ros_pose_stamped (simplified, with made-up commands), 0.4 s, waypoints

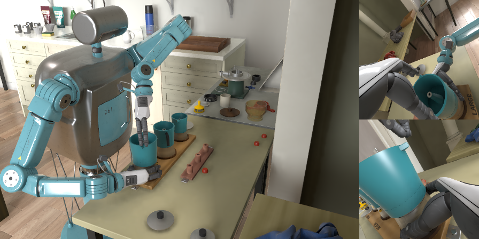R 373 -136 44, -24 92 -30, 97 25 0, 85, tips 16 -3 125, 24 97 127, 7 98 125. L 373 -135 188, -1 1 -100, -53 85 1, 96, tips 15 16 121, 21 -105 124, 4 -110 124. Base. Camera 937 -996 740, -39 81 -44, 90 43 -2
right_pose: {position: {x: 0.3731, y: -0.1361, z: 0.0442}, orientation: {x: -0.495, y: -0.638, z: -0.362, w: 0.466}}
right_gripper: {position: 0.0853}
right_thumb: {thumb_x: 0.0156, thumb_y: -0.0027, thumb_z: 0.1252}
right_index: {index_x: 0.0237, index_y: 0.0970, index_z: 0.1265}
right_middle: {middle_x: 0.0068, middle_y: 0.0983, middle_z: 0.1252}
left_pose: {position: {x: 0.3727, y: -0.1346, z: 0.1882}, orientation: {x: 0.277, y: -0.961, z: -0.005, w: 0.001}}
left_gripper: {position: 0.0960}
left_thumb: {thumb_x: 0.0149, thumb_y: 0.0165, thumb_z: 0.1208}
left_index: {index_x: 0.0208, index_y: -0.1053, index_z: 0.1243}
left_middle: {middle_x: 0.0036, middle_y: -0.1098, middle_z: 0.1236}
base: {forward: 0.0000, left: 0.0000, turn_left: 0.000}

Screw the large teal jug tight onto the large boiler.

right_pose: {position: {x: 0.3730, y: -0.1362, z: 0.0440}, orientation: {x: -0.494, y: -0.638, z: -0.362, w: 0.466}}
right_gripper: {position: 0.0709}
right_thumb: {thumb_x: 0.0155, thumb_y: 0.0377, thumb_z: 0.1234}
right_index: {index_x: 0.0226, index_y: 0.0788, index_z: 0.1286}
right_middle: {middle_x: 0.0062, middle_y: 0.0738, middle_z: 0.1231}
left_pose: {position: {x: 0.3758, y: -0.1347, z: 0.1891}, orientation: {x: 0.589, y: -0.808, z: -0.001, w: 0.001}}
left_thumb: {thumb_x: 0.0149, thumb_y: 0.0166, thumb_z: 0.1208}
left_index: {index_x: 0.0210, index_y: -0.1088, index_z: 0.1225}
left_middle: {middle_x: 0.0036, middle_y: -0.1100, middle_z: 0.1236}
